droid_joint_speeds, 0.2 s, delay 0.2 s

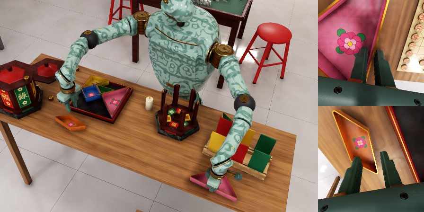R joints 103 29 -87 56 124 -112 -25, 663 -266 111, 0 0 -100, -100 3 0, 30. L joints 102 50 -106 49 128 -92 -59, 606 499 29, -1 0 -100, 100 10 -1, 12. Torso joints 217. Base. Camera 1392 645 1335, -59 -34 -73, -55 84 5

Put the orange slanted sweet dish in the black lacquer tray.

[-0.05, -0.01, 0.00, 0.01, -0.05, 0.06, -0.01, 0.73, 0.03, 0.01, 0.00, 0.01, 0.01, -0.04, 0.02, 1.00, 0.000, 0.000, 0.000, 0.00]
